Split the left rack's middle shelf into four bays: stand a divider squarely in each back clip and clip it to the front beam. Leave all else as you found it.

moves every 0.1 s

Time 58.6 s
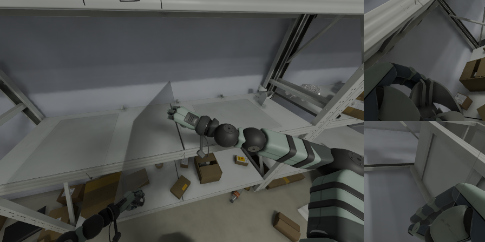C539 R487569338446543572429431488000t513531604i518541605m504543604r490542603e601574291 L445678304533590528457541420045t512492604i520433605m505435605r492464547e394632207 E494539

R470468495505501486500
R468470494505501486500
R467472493505500486500
R465474492505500486500
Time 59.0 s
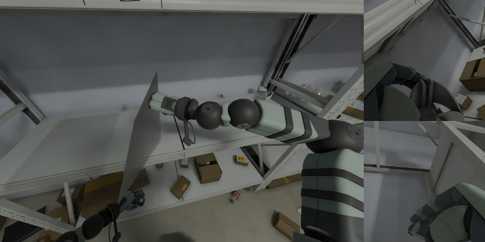C539 R474557336456549575415449484000t513531604i518541605m504543604r490542603e585554296 L445678304533590528457541420045t512492604i520433605m505435605r492464547e395632207 E494539

R464476492505500486500
R463479492505500486500e451466498
R463482492505500486500i498484491m500494497e450470495
R462484491506500486500e448472490
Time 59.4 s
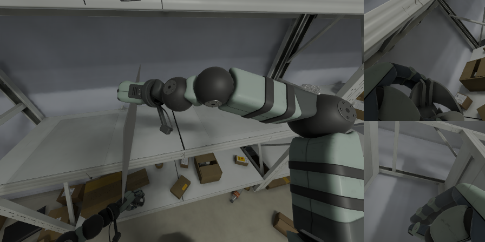C539 R457549334467553578406470481000t513531604i518541605m504543604r490543603e565539296 L445678304533590528457541420045t512492604i520433605m505435605r492464547e395632207 E494539

R462486490506500486500
R462488489507499486500
R464487490507499487500
R473481492508499491500
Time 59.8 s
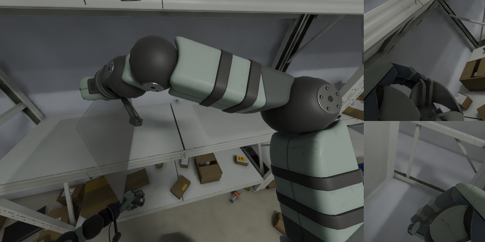C539 R440545330478553582403494478000t514531604i517542605m504543604r490542603e542528287 L445678304533590528457541420045t512492604i520433605m505435605r492464547e395632207 E494539

R483474494508500495500
R494473496507500499500
R501477498505500501500
R503485499
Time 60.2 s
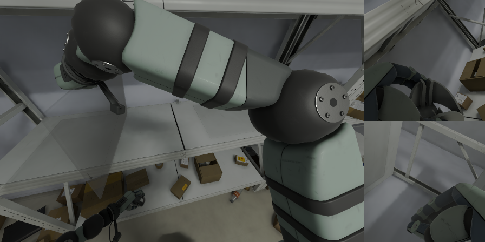C539 R435536329480547586403500477000t516532604i517543605m504542604r490539601e534524280 L446678304533590528457541420045t512492604i520433605m505435605r492464547e395632207 E494539

R502493499503500501500t499531483i499481490r501495497
hold
hold
B500499500
